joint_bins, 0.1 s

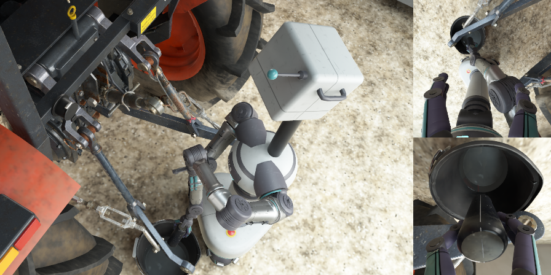R joints 59 -23 15 51 27 22 -154, 302 68 358, 41 30 -86, -67 74 -6, 38, tips 0 -26 95, 8 23 97, -8 24 97. L joints 128 11 78 96 127 83 -11, 276 -8 794, 0 0 -100, 0 -100 0, 83, tips 0 50 96, 8 -49 97, -8 -49 97. Torso joints 51. Camera 547 531 2223, -23 -42 -88, -96 27 12

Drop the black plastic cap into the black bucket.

128 128 129 129 129 129 126 71 128 128 128 128 128 128 128 128 128 128 128 128 128 128 128 128 255 128 128 128 128 128 128 128 128 128 128
